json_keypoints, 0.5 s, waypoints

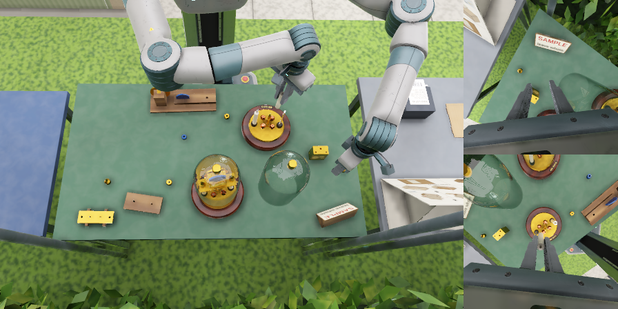R 499 170 273, 1 -4 -100, -83 -55 1, 15. L 724 336 192, 0 0 -100, 56 -83 0, 42. Base. Camera 987 -85 1189, -33 8 -94, 14 99 3
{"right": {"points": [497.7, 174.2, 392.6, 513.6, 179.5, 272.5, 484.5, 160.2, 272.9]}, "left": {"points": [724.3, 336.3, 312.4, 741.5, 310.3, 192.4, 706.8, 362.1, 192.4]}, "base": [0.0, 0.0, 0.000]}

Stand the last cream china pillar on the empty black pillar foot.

{"right": {"points": [488.7, 211.1, 375.6, 498.7, 213.0, 255.7, 482.1, 202.0, 255.7]}, "left": {"points": [724.3, 336.2, 312.4, 741.6, 310.2, 192.4, 706.9, 362.1, 192.4]}, "base": [-0.1, 0.1, 0.000]}
